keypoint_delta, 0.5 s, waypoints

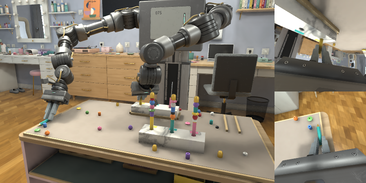R -377 327 813, -18 77 -62, -96 0 28, 12. L 18 265 907, -14 64 76, -98 1 -19, 12. Base. Camera 355, 0 25 97, 100 0 0

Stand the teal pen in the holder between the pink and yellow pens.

R500500500496499502504499499 L500503500480500496519500504 B500500500
